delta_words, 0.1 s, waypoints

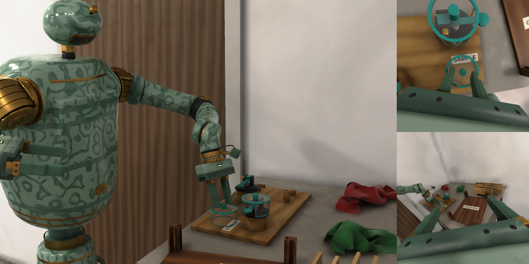R -280 225 830, 95 20 23, 23 4 -97, 110. L 61 467 1219, 20 95 -24, -76 0 -65, 36. Base. Camera 544, 0 20 98, 100 2 0

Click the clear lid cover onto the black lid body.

R right 0 tipaway 0 L right 1 down 5 near 2 tipaway 0 B500500500
